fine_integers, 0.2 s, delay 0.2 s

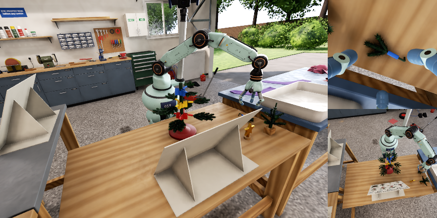R 519 319 129, -4 0 -100, -99 9 4, 72, tips 0 -44 146, 38 22 147, -38 22 146. Base. Camera 1040 -512 537, -82 38 -43, 45 89 -8
51924,31918,12860,20950,-22994,-478,7202,0,-4400,14612,3838,2204,14666,-3790,2191,14632,0,0,0

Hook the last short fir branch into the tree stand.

52520,33221,5278,21949,-22101,-381,7265,0,-4443,14616,3923,2243,14667,-3852,2214,14637,-1,-18,0
